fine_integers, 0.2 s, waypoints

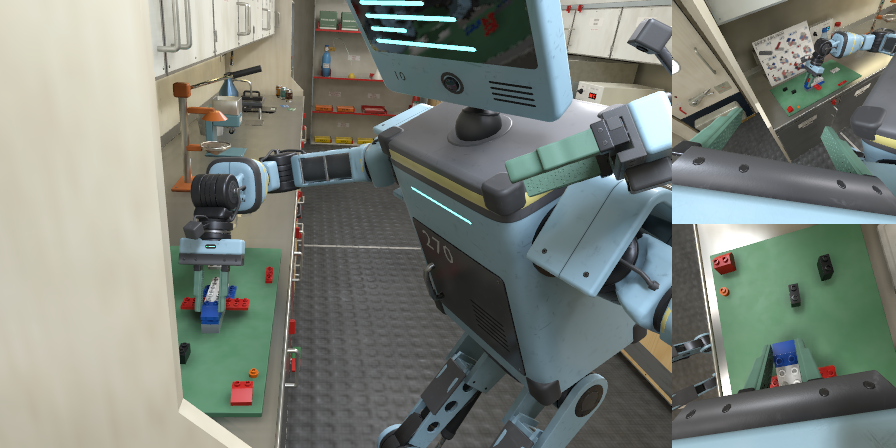R 513 -162 62, 16 43 -89, 94 -34 0, 30. L 252 262 417, 64 -59 -50, -77 -53 -36, 110. Base. Camera 619 610 551, -38 -84 -39, -92 39 5
51328,-16238,6181,-23056,-16238,-5586,3033,25194,26209,41725,21614,-14372,14757,11000,0,0,0

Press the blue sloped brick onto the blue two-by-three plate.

51330,-16235,4982,-23074,-16248,-5547,20,25238,26196,41714,21615,-14371,14752,11000,2,0,0
